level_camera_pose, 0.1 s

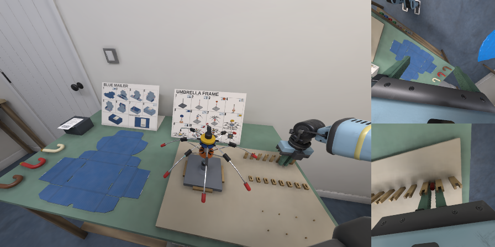R 472 504 373, -1 100 0, 99 1 -17, 11. L -513 66 79, 0 100 0, -98 0 -21, 110. Base. Head -12 36. Camera 1358, 0 59 81, 100 0 0
R618626343499600500599501483011 L372516270500600500402500479110 B500500500 E500500

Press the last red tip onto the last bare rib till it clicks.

R618626342499600500599501483009
